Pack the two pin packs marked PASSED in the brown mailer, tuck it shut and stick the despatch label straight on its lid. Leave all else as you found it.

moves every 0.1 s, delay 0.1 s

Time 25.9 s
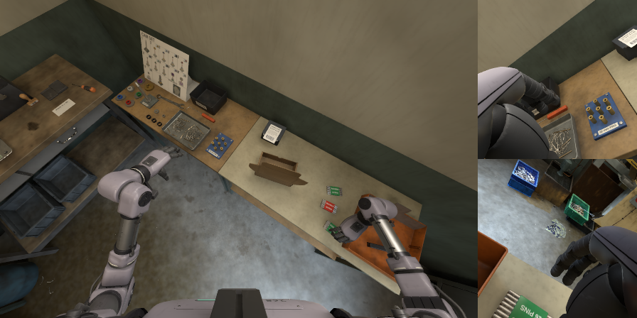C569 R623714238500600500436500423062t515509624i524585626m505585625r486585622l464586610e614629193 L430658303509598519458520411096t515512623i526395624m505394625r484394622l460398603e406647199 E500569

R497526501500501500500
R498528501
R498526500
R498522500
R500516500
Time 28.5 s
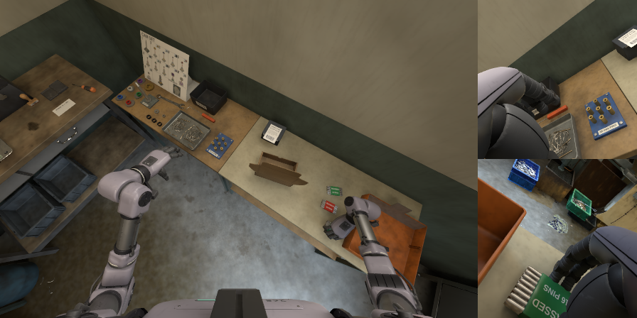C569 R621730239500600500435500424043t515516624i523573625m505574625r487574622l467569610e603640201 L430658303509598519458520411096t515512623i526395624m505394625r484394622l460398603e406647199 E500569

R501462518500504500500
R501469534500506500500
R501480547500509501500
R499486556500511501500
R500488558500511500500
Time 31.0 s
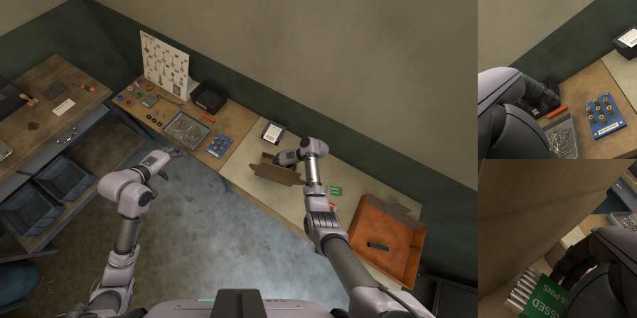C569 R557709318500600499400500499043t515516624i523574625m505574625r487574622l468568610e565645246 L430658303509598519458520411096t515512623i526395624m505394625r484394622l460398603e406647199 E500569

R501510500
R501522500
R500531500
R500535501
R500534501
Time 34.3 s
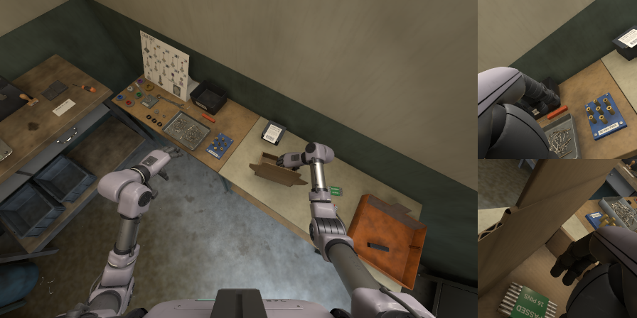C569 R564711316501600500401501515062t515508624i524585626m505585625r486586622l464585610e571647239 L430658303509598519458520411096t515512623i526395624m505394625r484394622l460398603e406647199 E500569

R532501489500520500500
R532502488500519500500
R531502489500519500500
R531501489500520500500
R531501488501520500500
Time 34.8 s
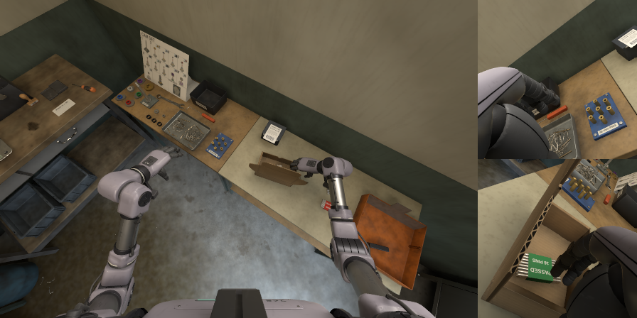C569 R581711310500600499413501549062t515508624i524585626m505585625r486586622l464585610e585647224 L430658303509598519458521411096t515512623i526395624m505394625r484394622l460398603e406647199 E500569

R531502488501519500500
R531502488500519500500
R531501489500519500500
R531501489500519500500
R532502488500520500500
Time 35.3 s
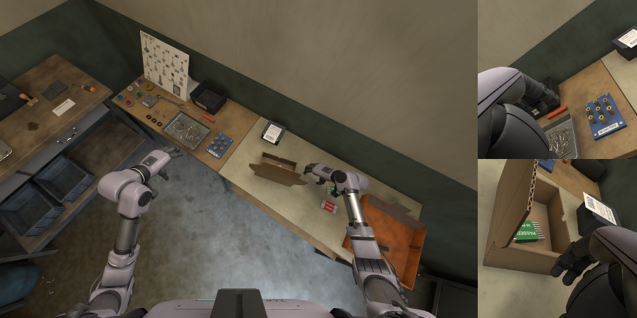C569 R598711303500600500437500577062t515508624i524585626m505585625r486586622l464585610e597643210 L430658303509598519458521411096t515512623i526395624m505394625r484394622l460398603e406647199 E500569

R532502488500520500500
R531501488501520500500
R530501489501519499500
R531502489500519499500
R532502489500520500500
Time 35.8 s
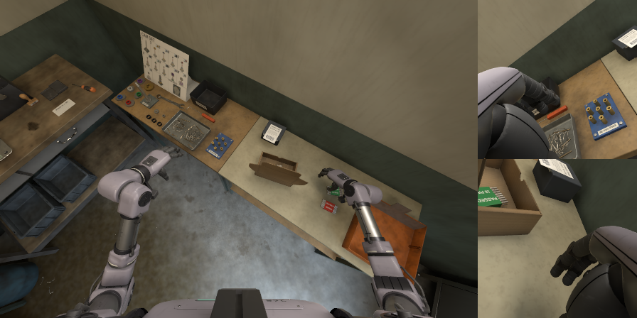C569 R614712297500600500469500595062t515508624i524585626m505585625r486586622l464585610e606638200 L430658303509598519458521411096t515512623i526395624m505394625r484394622l460398603e406647199 E500569

R532501488500520500500
R531502488500519499500
R530502489500518499500
R525501491500516500500
R519501493500512500500
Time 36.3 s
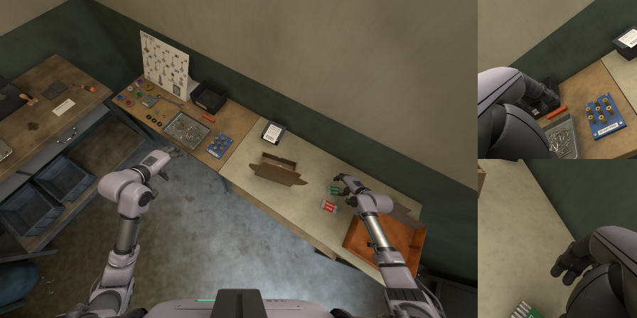C569 R631713291500600500504500600062t515508624i524585626m505585625r486586622l464585610e610634195 L430658303509598519458521411096t515512623i526395624m505394625r484394622l460398603e406647199 E500569

R509501496500506499500
hold
hold
hold
R500510501
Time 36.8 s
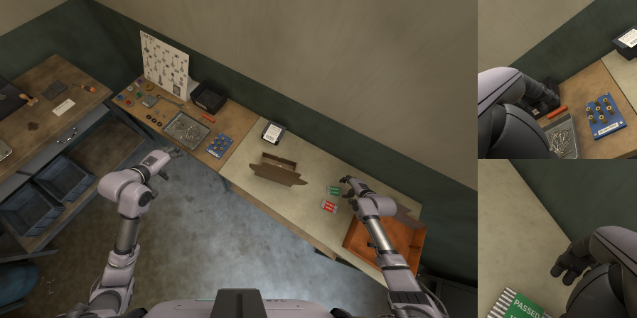C569 R636713289500600500515500599062t515508624i524585626m505585625r486586622l464585610e610633194 L430658303509598519458520411096t515512623i526395624m505394625r484394622l460398603e406647199 E500569

R499520502
R498527502
R499530501500501500500
R500527500
R499522500
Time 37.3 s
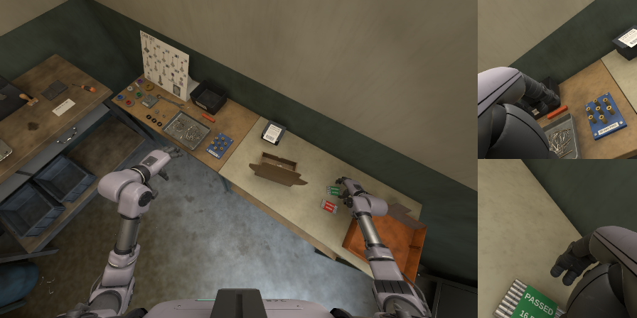C569 R636724290500600500516500599062t515508624i524585626m505585625r486586622l464585610e604639199 L430658303508598519458520411096t515512623i526395624m505394625r484394622l460398603e406648199 E500569

R500516500
R500512500
R500506500
R500502500
hold
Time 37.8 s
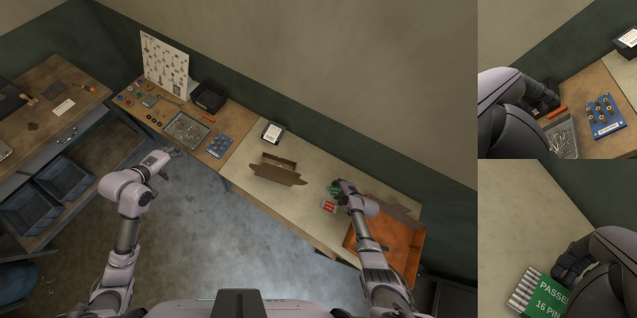C569 R636732290500600500516500599062t515508624i524585626m505585625r486586622l464585610e600642205 L430658303509598519458520411096t515512623i526395624m505394625r484394622l460398603e406648199 E500569

hold
Rt500503500i500497500m500496500r500497500l500498500
Rt500505500i500496500m500495500r500495500l501496500
Ri500496500m500495500
Rt500504500i500495500m500495500r500495500l501497500
Rt500504500i500495500m500495500r500495500l501497500
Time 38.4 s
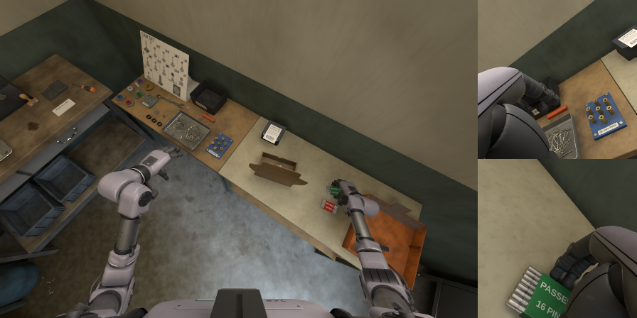C569 R636732290500600500516500599053t515512624i524581626m505580626r486581622l465581610e600642205 L430658303509598519458520411096t515512623i526395624m505394625r484394622l460398603e406647199 E500569

Rt500504500i500495500m500495500r500495500l501497500
Rt500504500i499495500m500499500r500494500l501497500
Rt500499500i499494500r501494500l501497500
Rt500507499i500496499m500497499r500499499l501495500
Rt501522496i499491498m500494498r500497499l501494500
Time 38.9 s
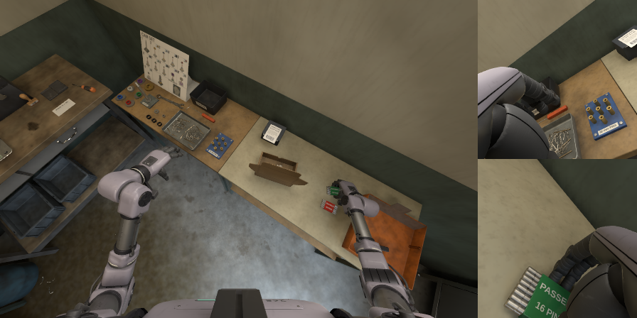C569 R636732290500600500516500599047t515513625i523574626m505576626r487574622l466576610e600642205 L430658303509598519458521411096t515512623i526395624m505394625r484394622l460398603e406647199 E500569

Rt502535490i499485496m500491497r500496499
Rt503536490i499483496m500491498
R501494501t503536489i498481495m500489497l500498500
R501483501l500498500
R498470502500498500500m500488497
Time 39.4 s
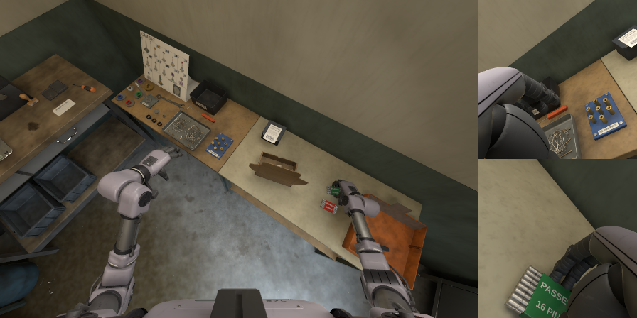C569 R636730290500600500516500599043t515517624i523575625m505575625r487575622l467570610e600642204 L430658303509598519458520411096t515512623i526395624m505394625r484394622l460398603e406647199 E500569

R494461503500495500500
R485466506500490500500
R476480509500485500500
R470491511500482501500
R470495511500481501500
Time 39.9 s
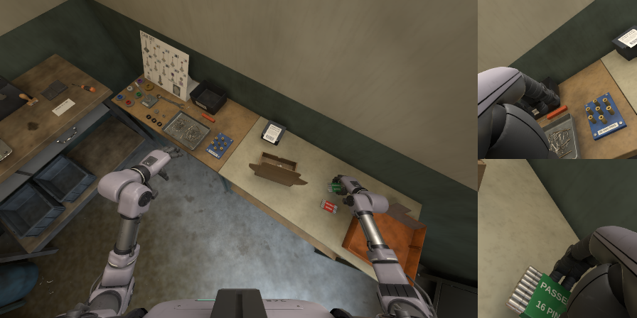C569 R628716293501600500499500600043t515517624i523575625m505575625r487575622l467569610e606637197 L430658303509598519458520411096t515512623i526395624m505394625r484394622l460398603e406647199 E500569

R471495512500480500500
R470496512500480500500
R469496512500481501500
R470496511500481501500
R470495511500481501500
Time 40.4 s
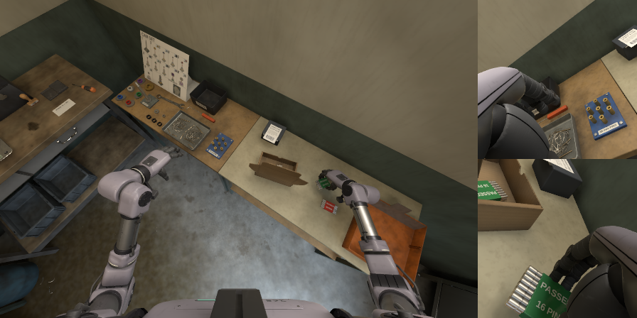C569 R612714299500600500463500593043t515517624i523575625m505575625r487575622l467569610e603639202 L430658303508598519458520411096t515512623i526395624m505394625r484394622l460398603e406648199 E500569

R471495512500481500500
R470496512500481500500
R470496512500481500500
R470496511500480501500
R470495511500480501500
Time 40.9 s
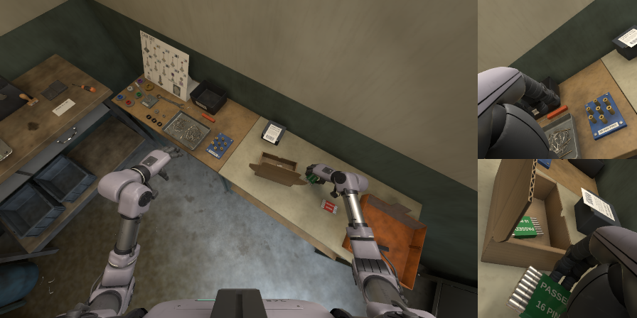C569 R595712305500600500433500574043t515517624i523575625m505575625r487575622l467569610e596644211 L430658303508598519458520411096t515512623i526395624m505394625r484394622l460398603e406648199 E500569

R470495511500481500500
R470496512500481500500
R470496512499481500500
R471496511499481500500
R469495511500481500500
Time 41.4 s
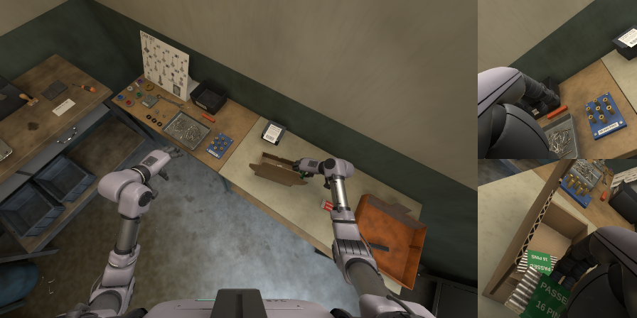C569 R579711311500600500411500546043t515517624i523575625m505575625r487575622l467569610e585647224 L430658303508598519458520411096t515512623i526395624m505394625r484394622l460398603e406648199 E500569

R469496511500481500500
R469496512500481500500
R471496512500481500500
R474495510500483500500
R477496509500486500500
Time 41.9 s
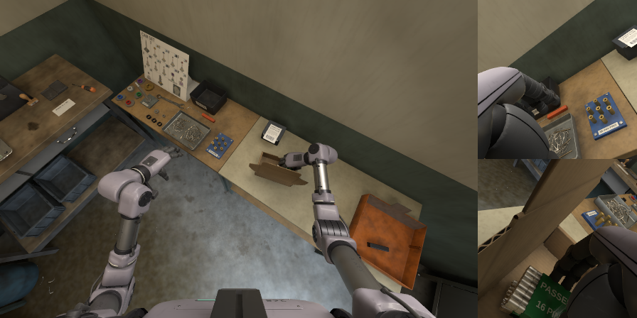C569 R563709316500600500401500511043t515517624i523575625m505575625r487575622l467569610e572647239 L430658303508598519458520411096t515512623i526395624m505394625r484394622l460398603e406648199 E500569

R484497506499490500500
hold
R499499500500499500500
hold
hold
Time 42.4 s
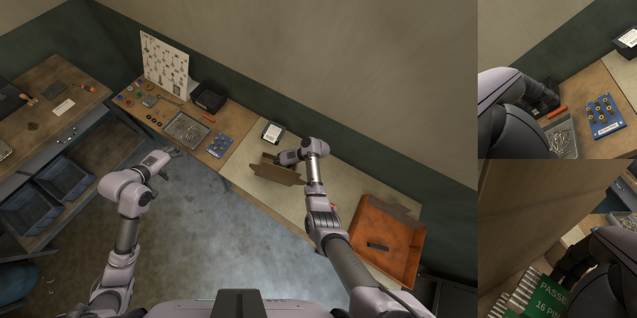C569 R558708318500600500400500499043t515517624i523575625m505575625r487575622l467569610e566645246 L430658303509598519458520411096t515512623i526395624m505394625r484394622l460398603e406647199 E500569

R500508501
R501518500
R500528499
R501532500
R500529500
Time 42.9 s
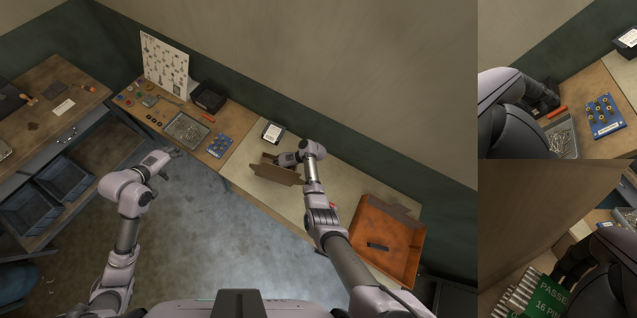C569 R558718318500600500400500500043t515517624i523575625m505575625r487575622l467569610e565644248 L430658303509598519458520411096t515512623i526395624m505394625r484394622l460398603e406647199 E500569

R500521501
R500515501
R500510501
R500505500
R500501500
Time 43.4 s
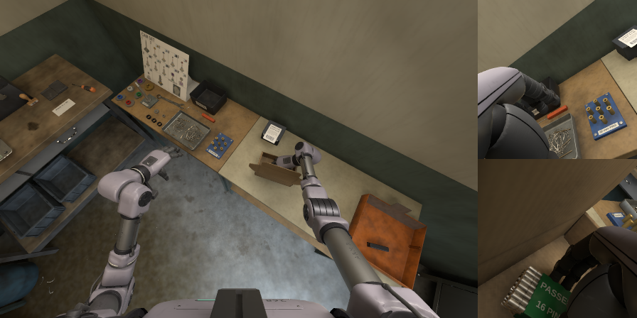C569 R558727318500600500400500500043t515517624i523575625m505575625r487575622l467569610e564639255 L430658303509598519458521411096t515512623i526395624m505394625r484394622l460398603e406648199 E500569

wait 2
Rt502519497i499490499m500494499r500497499
R500500500t501500500i500499500m500499500r500499500
Rt500499500i500501500m500501500r500501500l500501500
hold
Rt499501500i500501500m500501500r500502500l500502500
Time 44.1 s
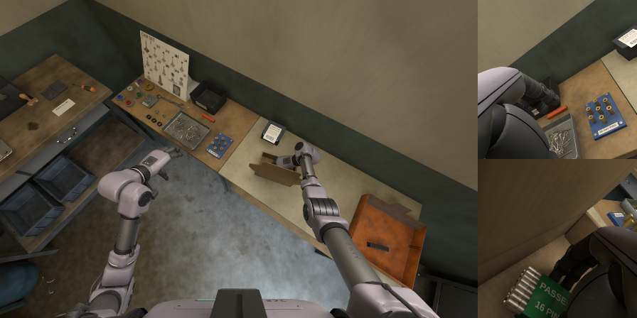C569 R558728318500600500400500500047t516514624i523576626m505576626r487576622l467570610e564639256 L430658303509598519458520411096t515512623i526395624m505394625r484394622l460398603e406647199 E500569

Rt499500500i500501500m500501500r500502500l500502500
Rt500496500i500505500m500505500r500505500l499505500
Rt500493500i501508500m500508500r499507500l498510500
Rt500493500i501508500m500508500r499508500l498511500
Rt500497500i500504500m500504500r500504500
Rr500502500l499505499
hold
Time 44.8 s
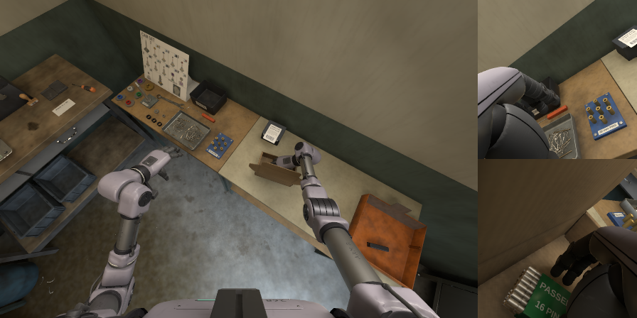C569 R558728318500600500400500500063t515508625i524585626m505585626r486585622l464583610e564639256 L430658303509598519458520411096t515512623i526395624m505394625r484394622l460398603e406647199 E500569

R500494500
R500482501l500501500
R500471500
R500462499
R500461499
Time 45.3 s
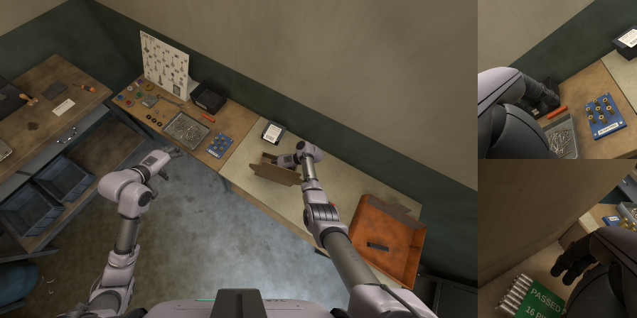C569 R558721318500600500400500500063t515508624i524585626m505585626r486586622l464586609e564642250 L430658303509598519458520411096t515512623i526395624m505394625r484394622l460398603e406647199 E500569

R501467500
R501479500
R500490500
hold
hold
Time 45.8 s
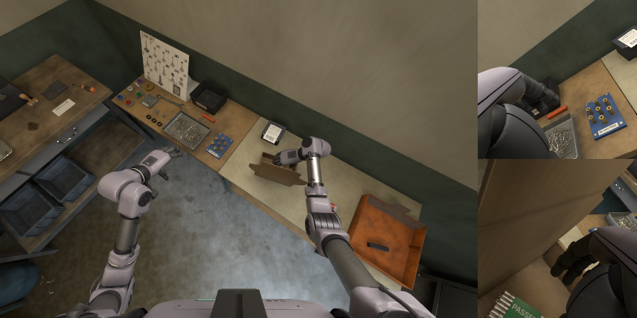C569 R558706318500600500400500500063t515508624i524585626m505585626r486586622l464586609e566645245 L430658303509598519458520411096t515512623i526395624m505394625r484394622l460398603e406647199 E500569

hold
R500498500 L500498500
R500492500e500492501 L500492500e500492500
R500484500e500483501 L500484500e501483500
R500477501e500478500 L500477500e500478500
R500474500e501479499 L500474500e497477502
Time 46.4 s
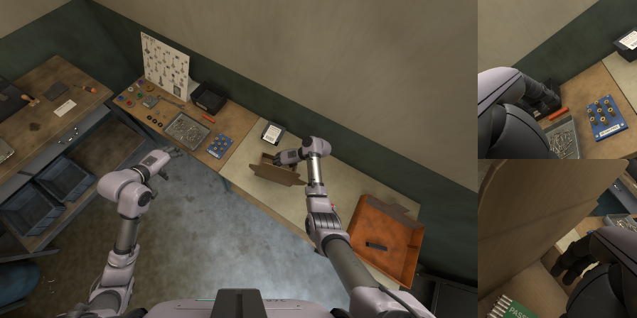C569 R557704313500600500400500499063t515508624i524585626m505585626r486586622l464586609e566643240 L429656298508598519459521411096t515512623i526395624m505394625r484394622l460398603e405645194 E500569

R500475499e501479499 L500475500e497478502
R500478500e500479500 L500478500e499479501
R500480500e500479501 L500480500e500480500
R500481500e500480501 L500480500e500480500
R500482500e500480501 L500481500e501480499
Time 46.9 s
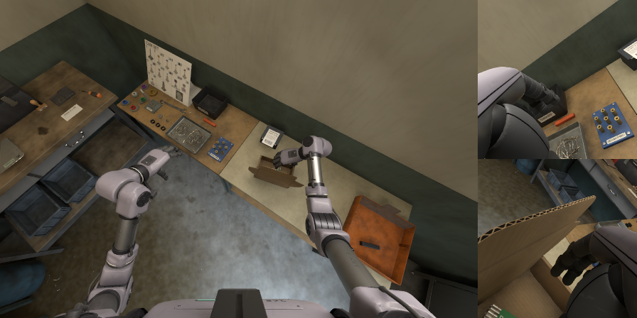C568 R560700321500600500400500499063t515508624i524585626m505585626r486586622l464586609e569640248 L432652305508598519459520411096t515512623i526395624m505394625r484394622l460398603e408642202 E500569

R500487500e499479502 L500487500e504481497
R500494500 L500495500
hold
hold
hold
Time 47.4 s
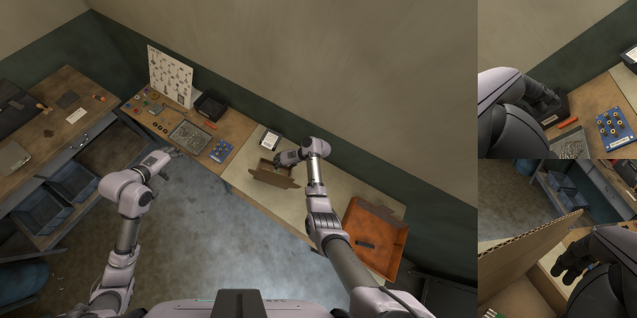C569 R560703318500600500400500500063t515508624i524585626m505585626r486586622l464586609e569642245 L433655303509598518458520411096t515512623i526395624m505394625r484394622l460398603e408644200 E500569

hold
R506494495500505501500
R513487490501511502500
R517484485502515502500
R517482484502518503500
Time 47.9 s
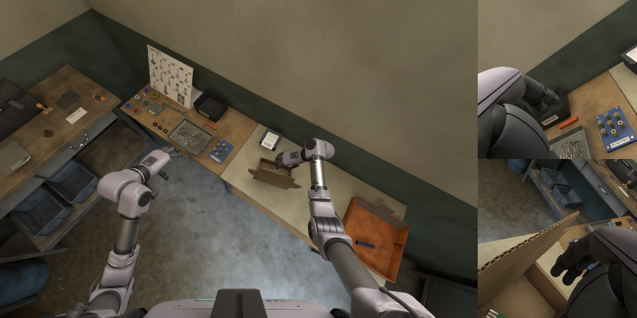C569 R563700316499600501400499508063t515508624i524585626m505585626r486586622l464586609e572643240 L433655303509598519458521412096t515512623i526395624m505394625r484394622l460398603e408644200 E500569

R515482483502519503500
R513483483502518503500
R511484483502518504500
R510484483502518504500
R508484483502518503500
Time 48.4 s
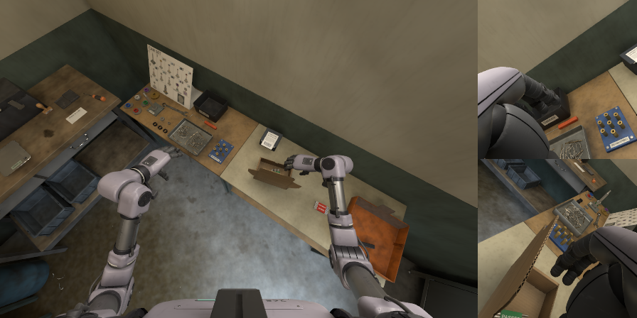C569 R570691307495600506409493540063t515508624i524585626m505585626r486586622l464586609e587645218 L433655303509598519458520412096t515512623i526395624m505394625r484394622l460398603e408644200 E500569

R505485483502518503500
R502486483502518504500
R500487483502519504500
R498488484502518503500
R496488484502518503500
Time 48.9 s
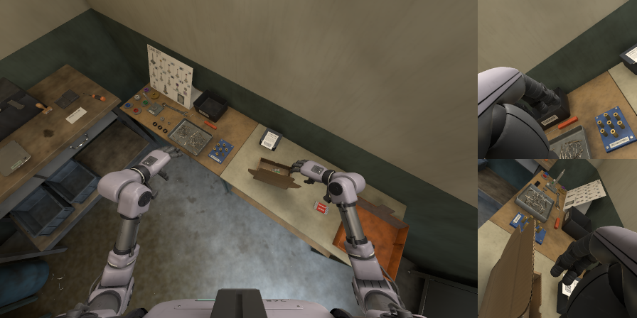C569 R572683299492599511428486568063t515508624i524585626m505585626r486586622l464586609e597641198 L433655303509598518458521412096t515512623i526395624m505394625r484394622l460398603e408644200 E500569

R494489484502517503500
R492490483502517503500
R492492486502515502500
R492494489501512502500
R495497494501507501500
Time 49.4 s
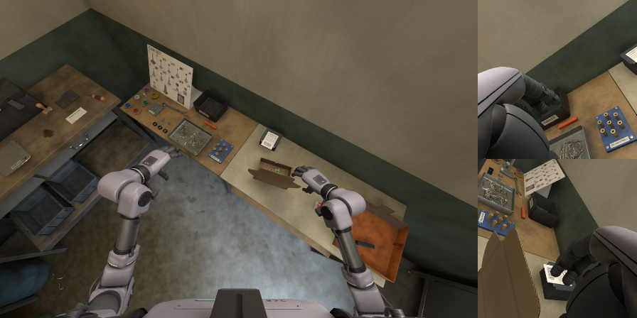C569 R569677290491598518453480586063t515508624i524585626m505585626r486586622l464586609e591640181 L433655303509598518458520412096t515512623i526395624m505394625r484394622l460398603e408644200 E500569

hold
hold
R500500500
hold
B507497493
